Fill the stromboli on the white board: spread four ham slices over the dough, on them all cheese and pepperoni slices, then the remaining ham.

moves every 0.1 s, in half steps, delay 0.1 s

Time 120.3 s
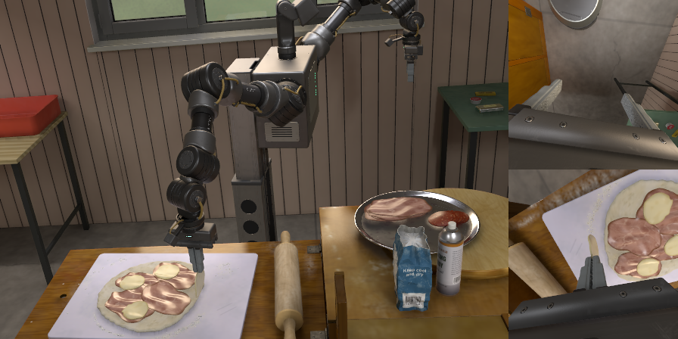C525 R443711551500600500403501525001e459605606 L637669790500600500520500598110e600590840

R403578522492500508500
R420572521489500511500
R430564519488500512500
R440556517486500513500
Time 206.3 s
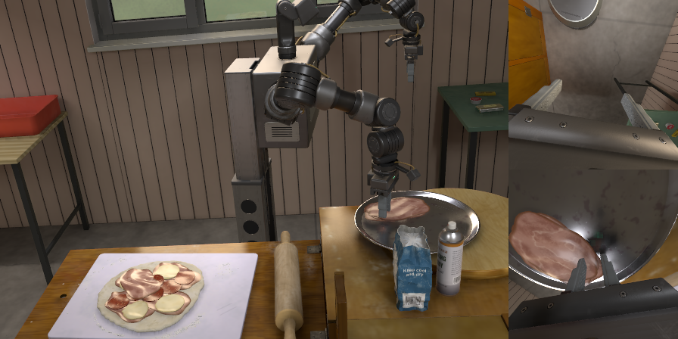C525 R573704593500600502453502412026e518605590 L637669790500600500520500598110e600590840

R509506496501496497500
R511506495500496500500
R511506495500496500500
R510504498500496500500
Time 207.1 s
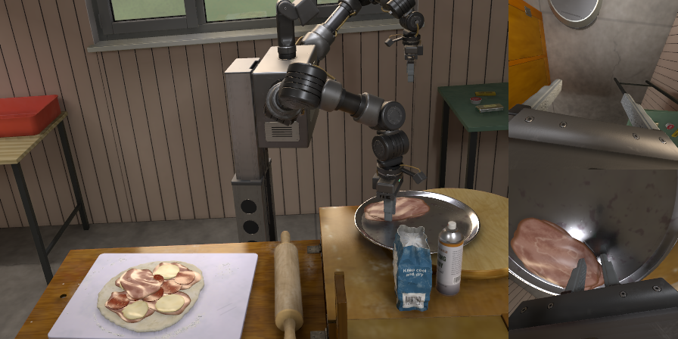C525 R576706592501600502457502410026e521606590 L637669790500600500520500598110e600590840

R500512500
R500512500
R500500500
hold
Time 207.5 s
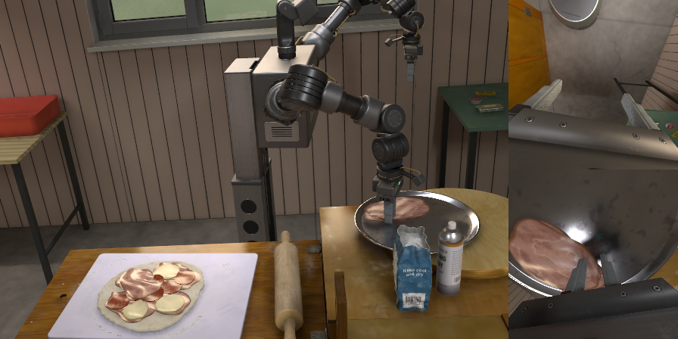C525 R576708592501600502457502410026e522607589 L637669790500600500520500598110e600590840

hold
hold
hold
hold
hold
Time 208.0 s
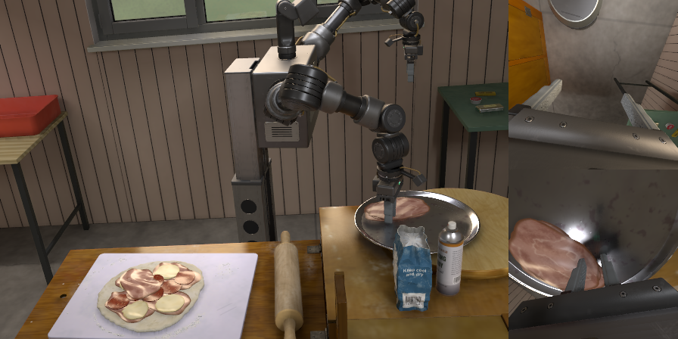C525 R577708592501600502457502410026e522607589 L637669790500600500520500598110e600590840

R500504500
R502504506
R505504513500500500473
hold
R502504506
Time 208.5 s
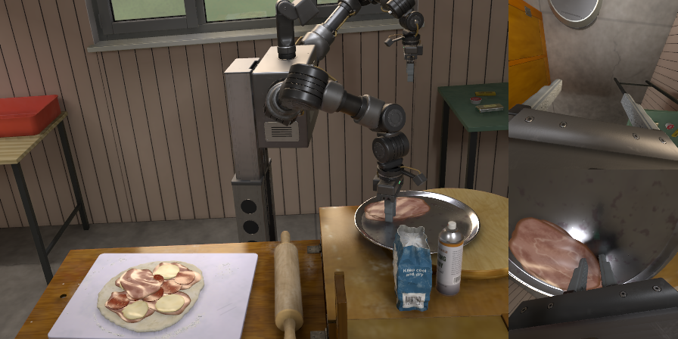C525 R577708594501600502457503410014e522607589 L637669790500600500520500598110e600590840

hold
R500502500
R500494500
R500482500
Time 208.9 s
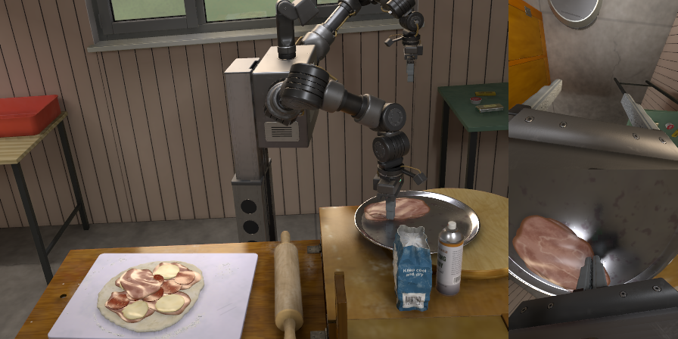C525 R577707594501600502457503410002e523607590 L637669790500600500520500598110e600590840

R504462505
R505446511
R505456511
hold
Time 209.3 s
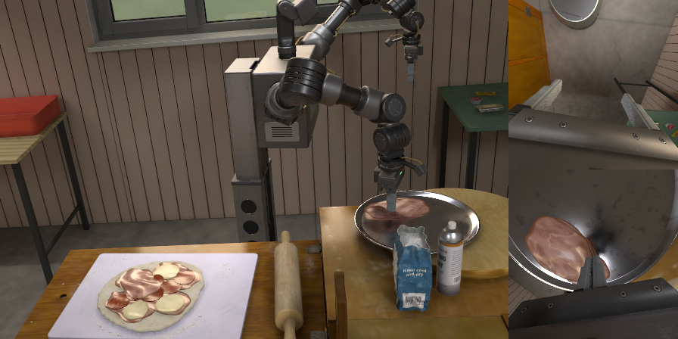C525 R578700595501600502457502410002e521603591 L637669790500600500520500598110e600590840

R501498502
hold
hold
hold
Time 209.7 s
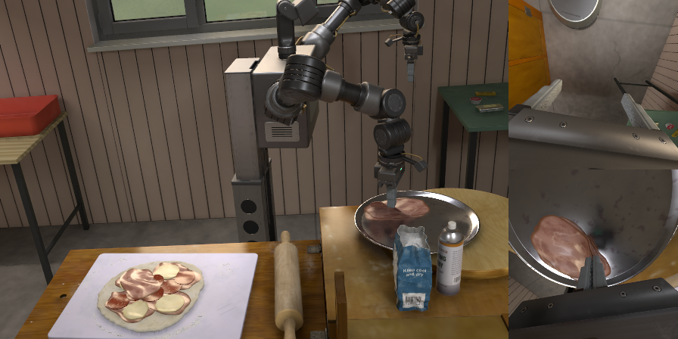C525 R578699595501600502457502410002e521602592 L637669790500600500520500598110e600590840

hold
R499498503
hold
hold
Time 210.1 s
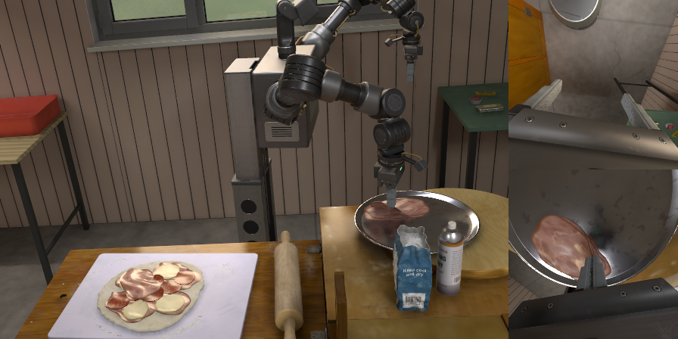C525 R578699596501600502457502410002e521602592 L637669790500600500520500598110e600590840

hold
hold
R497482499
R495458498498500501500
R489420494
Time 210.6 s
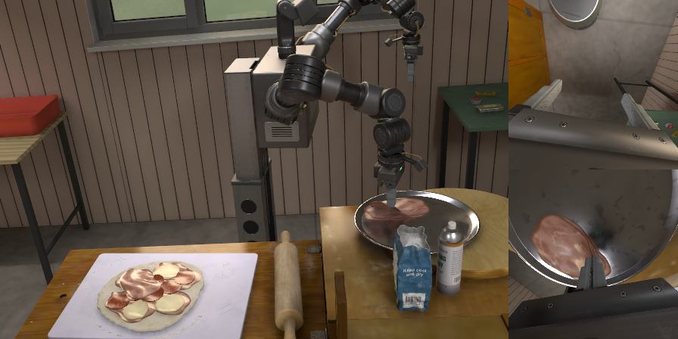C525 R578698596501600502457502410002e521601592 L637669790500600500520500598110e600590840

R482388493496500502500
R467370484
R447370473
R413400454499504503500e417450540
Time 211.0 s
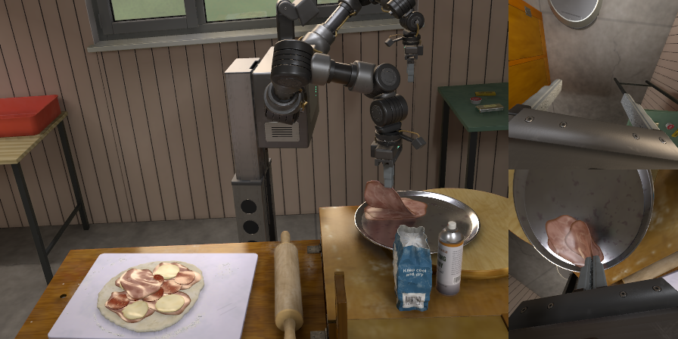C525 R575680594501600500457501410002e514592598 L637669790500600500520500598110e600590840

R379438436499510503500e401468533
R354480423499524503500e390484532
R345506422501538502500e390504523
R340522425501552502500e394518517
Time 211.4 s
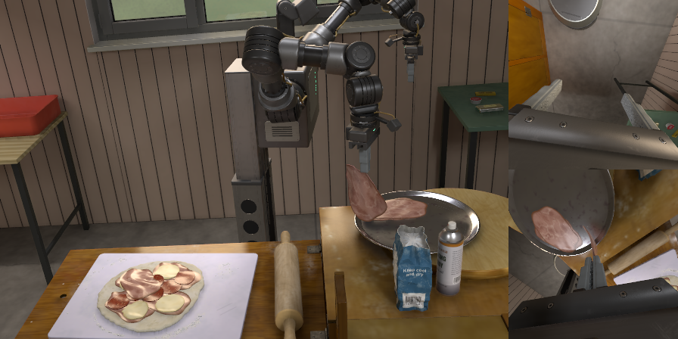C525 R555665583501600500451500413002e495585604 L637669790500600500520500598110e600590840

R342526430499562503500e406510525
R347528437499568503500e418508528
R352526443499570503500
R355528451499570503500
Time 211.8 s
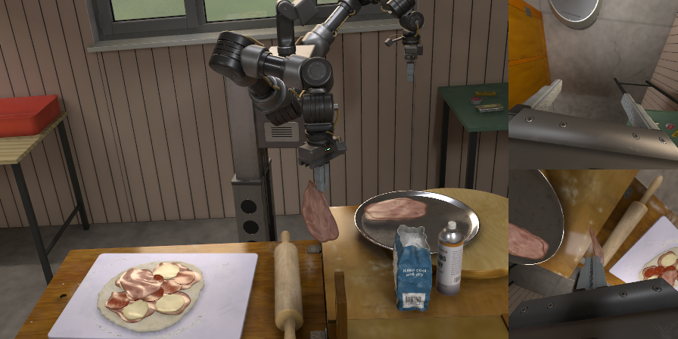C525 R525670570501600500422501437002e477587608 L637669790500600500520500598110e600590840

R355530455499570503500
R349532457499572503500
R346534459499570503500
R337538463499566503500
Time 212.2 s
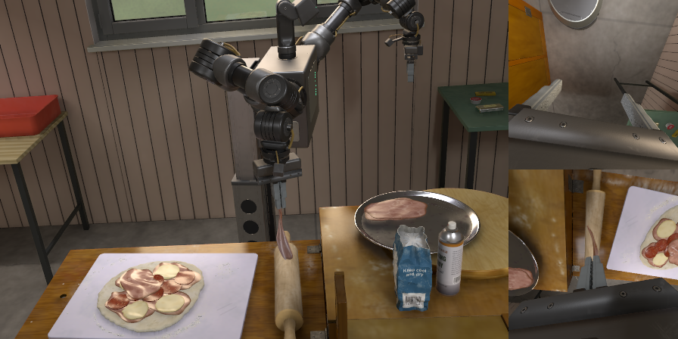C525 R498675561501600500402501478001e463593612 L637669790500600500520500598110e600590840

R331540465499560503500
R329542471499546503500
R327544476499534503500
R326546480499518503500
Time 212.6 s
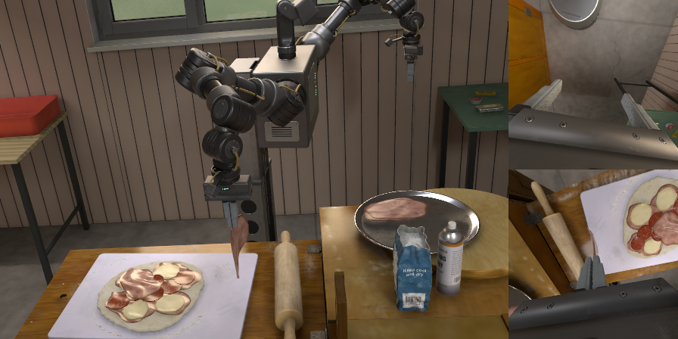C525 R467682554501600501401501517001e454599614 L637669790500600500520500598110e600590840

R328548484
R331556491
R337566500496500502500
R356580509493500499500
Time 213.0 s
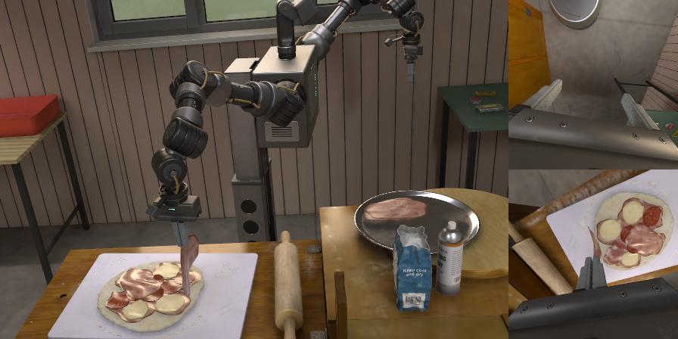C525 R434692552501600501403501525001e450608612 L637669790500600500520500598110e600590840

R375590518490500496500e450592506
R392594522485500495500
R397594524481500495500
R400590525477500497500
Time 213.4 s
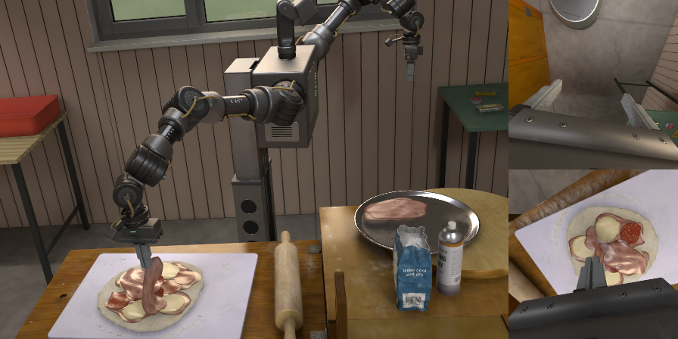C525 R410709554505600495403506525001e441624612 L637669790500600500520500598110e600590840

R400588525473500498500
R400580525470502502500
R405570523471502504500
R421552518476502504500
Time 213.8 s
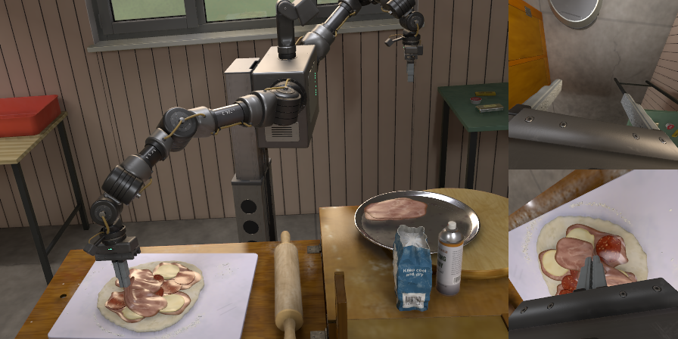C525 R392726559508597479404513524001e432641620 L637669790500600500520500598110e600590840

R444532511482500503517
R467514505490500502500
hold
hold
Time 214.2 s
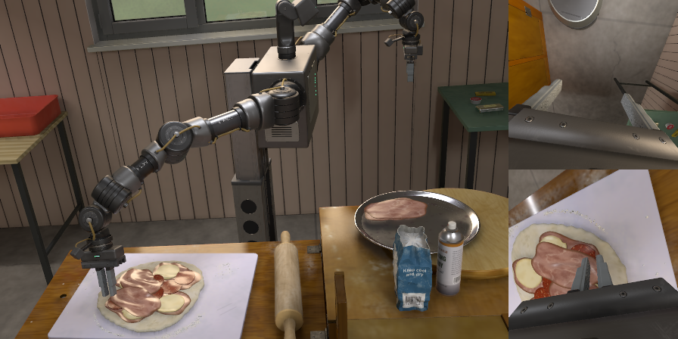C525 R380734562507594467404515523018e428651625 L637669790500600500520500598110e600590840

hold
hold
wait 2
R506482499506500504503
R519462498514500507508
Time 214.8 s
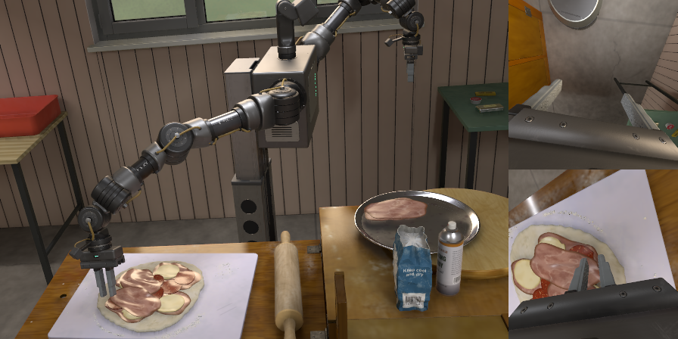C525 R379734562506594467404515523018e429651624 L637669790500600500520500598110e600590840

R545434498526502511500
R577418498535502511500
R617416494538498508500
R647430492536494502500
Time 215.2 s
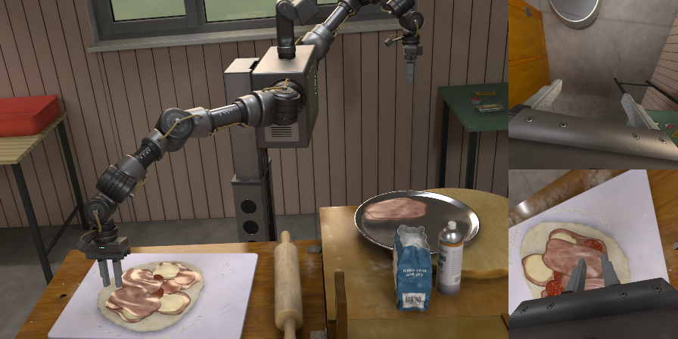C525 R387723562500598480403506525026e431637622 L637669790500600500520500598110e600590840

R662442492528486499500e541416478
R664446493517480499500e528428495
R665446495508470499500
R667448499503464497500
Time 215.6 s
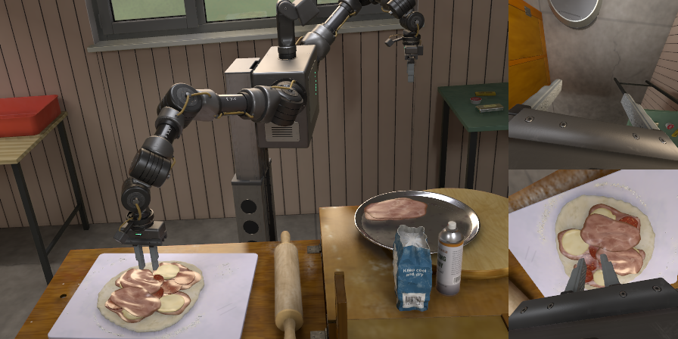C525 R416711560499600498402499518026e438620617 L637669790500600500520500598110e600590840

R666452503501458497500
R670458506501454497500
R672462512501448497500
R672466516501446497500
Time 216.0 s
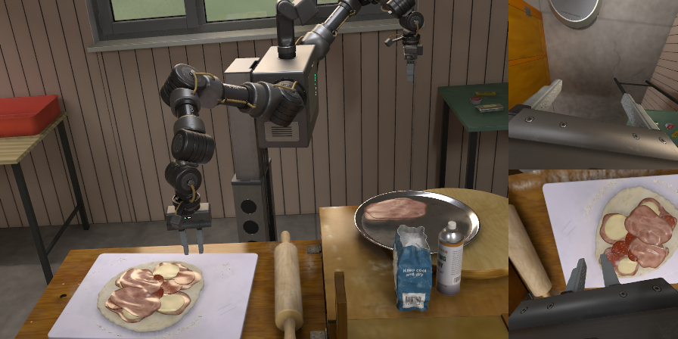C525 R447701560499600499400499492026e443608619 L637669790500600500520500598110e600590840

R672470522501444497500e541472478
R671474529501444497500e544482470
R673480535501444497500
R671484540501446497500
